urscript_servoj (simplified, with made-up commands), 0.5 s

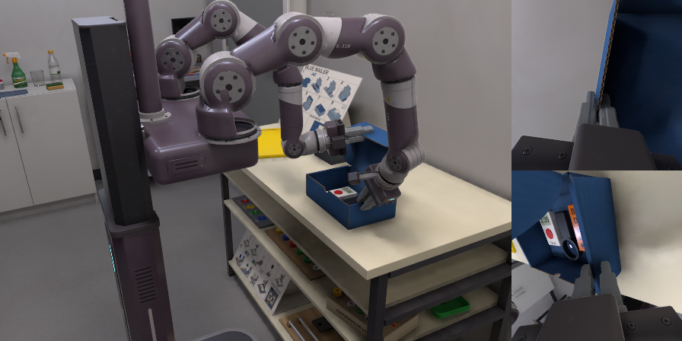R joints 17 62 18 88 63 41 -74, 436 -165 78, 2 61 -80, -4 -80 -61, 14. L joints -23 55 56 66 1 -95 -93, 552 -16 211, 92 -37 12, 13 0 -99, 7. Torso joints 788. Base. Camera -246 -1017 635, 37 84 -39, 91 -41 -4
right: servoj([0.2928, 1.0901, 0.3216, 1.5434, 1.0984, 0.7179, -1.2858])
right: rq_move(218)
left: servoj([-0.4045, 0.9644, 0.9754, 1.1601, 0.0235, -1.6539, -1.6214])
left: rq_move(235)
set_torso([0.788])
set_base([0.000, 0.000, 0.0000])

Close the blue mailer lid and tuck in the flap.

right: servoj([0.2807, 1.1066, 0.3205, 1.5317, 1.0982, 0.6950, -1.2736])
right: rq_move(222)
left: servoj([-0.4122, 0.5599, 0.9256, 1.5398, 0.0190, -1.1450, -1.4633])
left: rq_move(232)
set_base([0.000, 0.000, -0.0002])
